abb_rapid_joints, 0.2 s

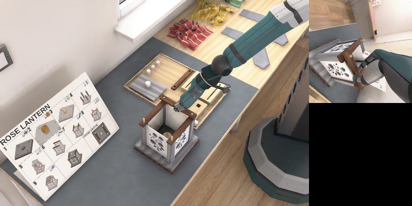R joints 55 68 62 3 -47, 487 -641 204, -19 -50 -85, 94 -33 -2, 9, tips 16 29 124, 15 63 125, 7 44 69. Torso joints 780. Base. Camera 1278 -473 1197, -60 -20 -77, -31 95 -1
MoveAbsJ [55.2,68.4,61.9,3.2,-47.4], vmax, fine, tool0;
g_MoveTo 9.1;
Set_thumb [15.7,29.1,124.4];
Set_index [15.2,62.6,125.3];
Set_middle [6.7,43.8,68.8];
Set_torso [779.6];
Set_base [0.0,0.0,0.0];

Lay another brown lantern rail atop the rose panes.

MoveAbsJ [55.2,69.3,61.4,2.8,-47.4], vmax, fine, tool0;
g_MoveTo 0.0;
Set_thumb [15.8,32.2,123.9];
Set_index [15.3,58.9,124.3];
Set_middle [6.7,43.9,69.0];
